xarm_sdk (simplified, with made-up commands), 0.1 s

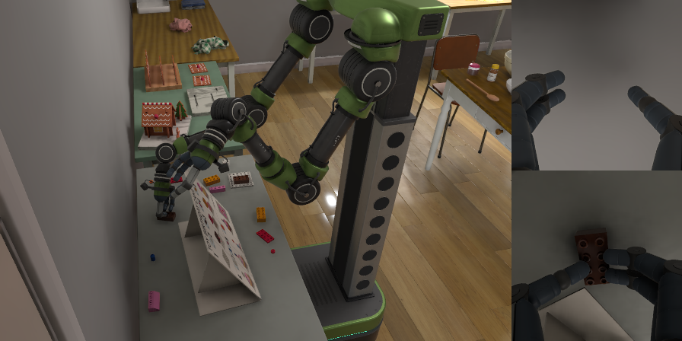R 662 -57 762, 0 0 -100, -40 -92 0, 14, tips 0 -16 131, 12 15 132, -12 15 132. L 617 291 1159, 71 0 -71, 6 100 6, 70, tips 0 44 145, 12 -43 146, -12 -43 146. Base. Camera 616 1192 1843, -19 -79 -59, -97 23 0
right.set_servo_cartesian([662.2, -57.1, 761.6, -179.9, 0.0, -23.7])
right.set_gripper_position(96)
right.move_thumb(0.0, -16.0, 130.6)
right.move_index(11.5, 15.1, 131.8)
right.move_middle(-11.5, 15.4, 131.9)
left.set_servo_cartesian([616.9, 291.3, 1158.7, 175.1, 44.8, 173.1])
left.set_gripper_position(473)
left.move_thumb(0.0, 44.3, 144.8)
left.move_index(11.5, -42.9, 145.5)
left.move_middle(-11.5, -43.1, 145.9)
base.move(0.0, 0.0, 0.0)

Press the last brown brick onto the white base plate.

right.set_servo_cartesian([662.1, -57.1, 760.7, -179.9, 0.0, -23.7])
right.set_gripper_position(0)
right.move_thumb(0.0, 3.0, 115.6)
right.move_index(11.5, 0.1, 121.8)
right.move_middle(-11.5, 0.4, 121.8)
left.set_servo_cartesian([617.0, 291.3, 1158.6, 175.0, 44.8, 173.1])
left.set_gripper_position(477)
left.move_thumb(0.0, 44.6, 144.8)
left.move_index(11.5, -43.3, 145.5)
left.move_middle(-11.5, -43.2, 145.9)
base.move(-0.1, 0.1, 0.0)
